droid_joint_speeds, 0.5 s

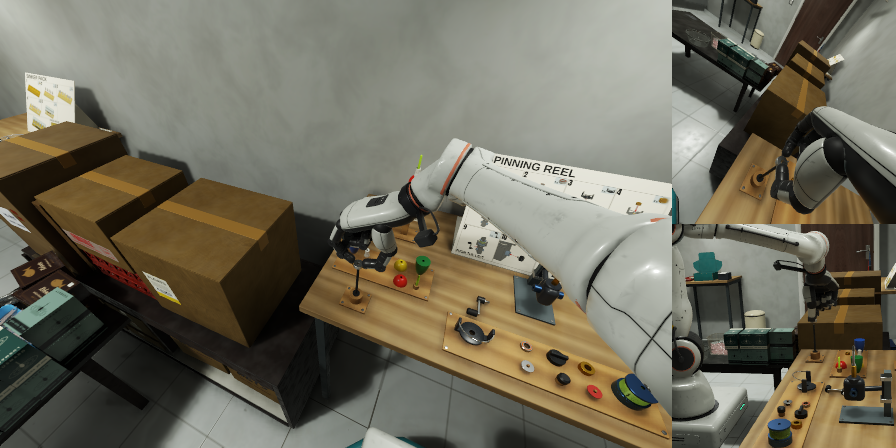R joints -23 -7 114 20 74 -99, 408 298 140, -4 3 -100, 6 100 3, 5, tips 25 48 154, 26 84 157, 9 63 92, -15 60 81, -31 59 74. Torso joints 333. Camera 18 190 607, 70 29 -66, 39 -92 0

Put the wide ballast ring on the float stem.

[0.00, 0.01, 0.04, 0.02, -0.05, -0.02, 1.00, 0.000, 0.000, 0.000, 0.000, 0.000, 0.000, 0.000, 0.000, 0.000, 0.000, 0.000, 0.000, 0.000, 0.000, 0.000, 0.000]
